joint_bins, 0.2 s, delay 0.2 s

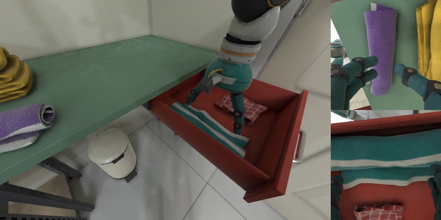R joints 85 66 -101 122 75 -61 54, 352 -215 815, 0 0 -100, 92 39 0, 126, tips 0 -75 146, 12 74 147, -12 74 147. L joints 119 89 -112 127 99 -68 -115, 374 297 998, 10 2 -100, 98 15 10, 25, tips 0 22 145, 12 -20 146, -12 -20 147. Torso joints 482. Base. Head -18 45. Camera 186 -25 1040, 67 -22 -71, -31 -95 0

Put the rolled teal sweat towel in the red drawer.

128 122 129 131 125 125 135 255 128 128 128 128 128 128 128 128 128 128 128 128 128 128 128 128 49 128 128 128 128 128 128 128 128 128 128 128 128 128 128 128
